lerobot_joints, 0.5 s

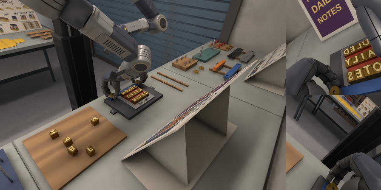R joints 9 78 -129 72 -54 77 44, 313 -86 891, -9 -2 -100, -99 -12 9, 20, tips 15 28 125, 24 63 125, 6 63 126, -10 40 66, -22 39 60. L joints 46 34 -133 111 -16 -99 106, 313 73 890, 8 2 -100, -95 -29 -8, 20, tips 15 -29 125, 24 -64 125, 6 -64 125, -10 -40 66, -21 -39 60. Torso joints 708. Base. Camera 771 -430 1305, -51 62 -59, 75 66 5
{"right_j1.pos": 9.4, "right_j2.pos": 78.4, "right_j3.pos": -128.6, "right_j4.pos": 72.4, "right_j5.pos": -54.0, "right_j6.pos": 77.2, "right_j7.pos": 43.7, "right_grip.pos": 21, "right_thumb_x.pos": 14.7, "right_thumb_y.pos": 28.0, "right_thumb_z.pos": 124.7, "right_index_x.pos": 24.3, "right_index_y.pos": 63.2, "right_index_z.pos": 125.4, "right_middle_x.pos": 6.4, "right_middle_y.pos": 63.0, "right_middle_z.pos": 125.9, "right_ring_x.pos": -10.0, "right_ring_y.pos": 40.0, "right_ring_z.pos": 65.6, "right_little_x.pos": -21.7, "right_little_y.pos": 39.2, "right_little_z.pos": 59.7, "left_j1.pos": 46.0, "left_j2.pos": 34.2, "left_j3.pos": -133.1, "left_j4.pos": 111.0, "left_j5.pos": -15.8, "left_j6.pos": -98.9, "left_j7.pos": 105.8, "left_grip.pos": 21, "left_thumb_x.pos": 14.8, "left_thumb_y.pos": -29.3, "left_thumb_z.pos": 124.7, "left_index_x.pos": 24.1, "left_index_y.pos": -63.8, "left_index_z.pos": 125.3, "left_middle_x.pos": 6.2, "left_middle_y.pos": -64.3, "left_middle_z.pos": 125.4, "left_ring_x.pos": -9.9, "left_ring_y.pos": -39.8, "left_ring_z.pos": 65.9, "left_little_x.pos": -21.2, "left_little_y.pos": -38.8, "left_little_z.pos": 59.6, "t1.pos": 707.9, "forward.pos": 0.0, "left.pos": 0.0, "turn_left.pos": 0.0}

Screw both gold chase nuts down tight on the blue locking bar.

{"right_j1.pos": 30.7, "right_j2.pos": 78.0, "right_j3.pos": -130.1, "right_j4.pos": 84.5, "right_j5.pos": -46.5, "right_j6.pos": 53.0, "right_j7.pos": 69.0, "right_grip.pos": 3, "right_thumb_x.pos": 16.0, "right_thumb_y.pos": 38.4, "right_thumb_z.pos": 121.4, "right_index_x.pos": 23.3, "right_index_y.pos": 61.0, "right_index_z.pos": 124.1, "right_middle_x.pos": 6.0, "right_middle_y.pos": 59.8, "right_middle_z.pos": 122.9, "right_ring_x.pos": -10.0, "right_ring_y.pos": 40.0, "right_ring_z.pos": 62.6, "right_little_x.pos": -20.7, "right_little_y.pos": 39.2, "right_little_z.pos": 56.7, "left_j1.pos": 46.9, "left_j2.pos": 65.1, "left_j3.pos": -146.5, "left_j4.pos": 117.2, "left_j5.pos": -14.8, "left_j6.pos": -54.3, "left_j7.pos": 95.2, "left_grip.pos": 2, "left_thumb_x.pos": 15.4, "left_thumb_y.pos": -38.9, "left_thumb_z.pos": 121.4, "left_index_x.pos": 22.9, "left_index_y.pos": -61.3, "left_index_z.pos": 124.4, "left_middle_x.pos": 6.1, "left_middle_y.pos": -61.8, "left_middle_z.pos": 123.8, "left_ring_x.pos": -9.9, "left_ring_y.pos": -39.8, "left_ring_z.pos": 62.9, "left_little_x.pos": -20.7, "left_little_y.pos": -38.8, "left_little_z.pos": 57.1, "t1.pos": 707.7, "forward.pos": 0.0, "left.pos": 0.0, "turn_left.pos": 0.0}
